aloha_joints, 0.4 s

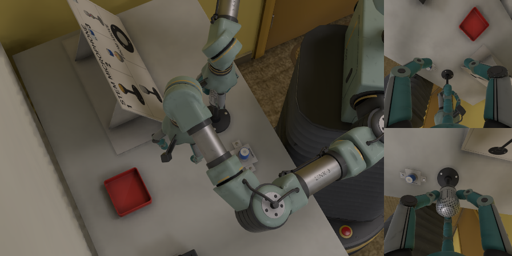R joints 109 1 -101 92 -100 95 -46, 430 85 160, 0 0 -100, 26 -96 0, 37, tips 0 -27 146, 23 13 146, -23 13 146. L joints 109 47 -83 93 -130 141 8, 492 289 276, 0 0 -100, 97 24 0, 72, tips 0 44 147, 38 -22 147, -38 -22 147. Torso joints 300. Base. Camera 403 880 1687, 5 -41 -91, -99 -14 1
[1.900, 0.823, -1.450, 1.625, -2.274, 2.462, 0.147, 0.50, 0.000, 0.044, 0.147, 0.038, -0.022, 0.147, -0.038, -0.022, 0.147, 1.908, 0.012, -1.756, 1.613, -1.737, 1.658, -0.797, 0.26, 0.000, -0.027, 0.146, 0.023, 0.013, 0.146, -0.023, 0.013, 0.146, 0.300, 0.000, 0.000, 0.000]

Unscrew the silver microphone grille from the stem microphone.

[1.900, 0.823, -1.450, 1.626, -2.274, 2.462, 0.148, 0.50, 0.000, 0.044, 0.147, 0.038, -0.022, 0.147, -0.038, -0.022, 0.147, 1.940, 0.008, -1.793, 1.617, -1.683, 1.608, -1.856, 0.16, 0.000, -0.016, 0.142, 0.010, 0.004, 0.140, -0.010, 0.006, 0.140, 0.300, 0.000, 0.000, 0.000]
